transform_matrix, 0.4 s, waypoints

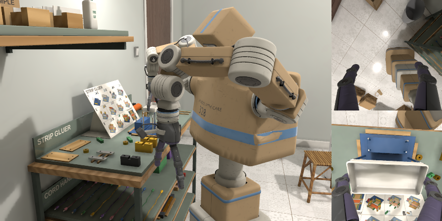R 70 -649 964, 0 1 -100, 67 75 1, 126, tips 0 -86 139, 0 87 138. L 391 220 994, 0 0 -100, 0 -100 0, 126, tips 0 75 146, 0 -74 147. Base. Camera 712 891 1354, -41 -88 -24, -90 43 -1
right matrix: -0.746 0.666 -0.002 0.070 0.666 0.746 0.009 -0.649 0.007 0.005 -1.000 0.964; gripper: 0.126; thumb: 0.000 -0.086 0.139; index: 0.000 0.087 0.138
left matrix: 1.000 0.001 -0.003 0.391 0.001 -1.000 0.000 0.220 -0.003 0.000 -1.000 0.994; gripper: 0.126; thumb: 0.000 0.075 0.146; index: 0.000 -0.074 0.147
base: 0.000 0.000 0.000

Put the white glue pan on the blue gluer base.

right matrix: -0.743 0.669 -0.003 0.070 0.669 0.743 0.008 -0.649 0.008 0.004 -1.000 0.963; thumb: 0.000 -0.067 0.147; index: 0.000 0.057 0.148
left matrix: 1.000 0.000 -0.001 0.391 0.000 -1.000 -0.001 0.219 -0.001 0.001 -1.000 0.994
